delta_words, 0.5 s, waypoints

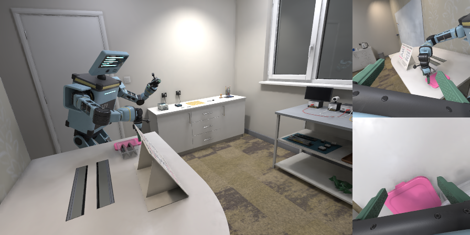R -335 528 1289, -1 100 0, 12 0 -99, 107. L -236 157 1689, -5 7 -100, -92 39 7, 110. Base. Camera 580, -2 29 96, 100 8 0

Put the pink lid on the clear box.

R left 3 down 36 away 1 tipaway 0 L right 0 B500500500
